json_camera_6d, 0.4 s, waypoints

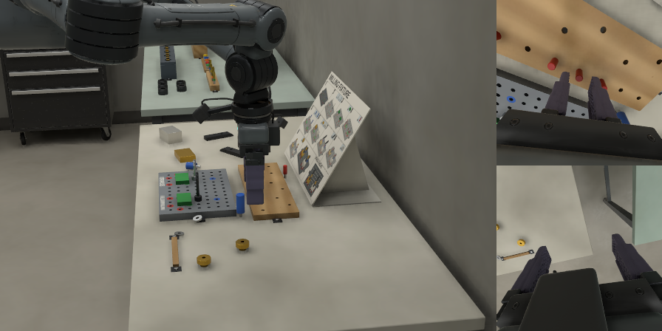R 9 36 1275, 2 93 35, 4 35 -93, 94. L 21 22 1989, 2 93 35, 38 32 -87, 30. Base. Camera 793, -2 -93 -35
{"right": {"position": [0.009, 0.036, 1.275], "rotation": [0.999, -0.034, 0.034, 0.044, 0.353, -0.934], "gripper": 0.094}, "left": {"position": [0.021, 0.022, 1.989], "rotation": [0.926, -0.148, 0.348, 0.378, 0.323, -0.868], "gripper": 0.030}, "base": [0.000, 0.000, 0.000]}

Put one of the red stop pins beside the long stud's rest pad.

{"right": {"position": [0.009, 0.036, 1.275], "rotation": [0.999, -0.034, 0.034, 0.044, 0.354, -0.934], "gripper": 0.094}, "left": {"position": [0.021, 0.046, 1.998], "rotation": [0.926, -0.151, 0.346, 0.377, 0.323, -0.868], "gripper": 0.030}, "base": [0.000, 0.000, 0.000]}
